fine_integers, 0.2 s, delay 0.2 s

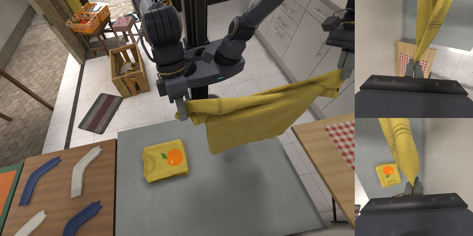R 613 -230 514, 42 0 -91, 91 0 42, 3. L 611 232 515, 42 0 -91, -91 -1 -42, 2. Base. Camera 866 -241 911, -53 -1 -85, 20 97 -14
61312,-22981,51389,19786,19787,4413,341,61084,23196,51521,-19866,19735,-4390,250,0,0,0

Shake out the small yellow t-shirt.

64638,-23033,51175,19339,19319,5125,0,64389,23285,51340,-19386,19255,-5083,0,3,-1,0
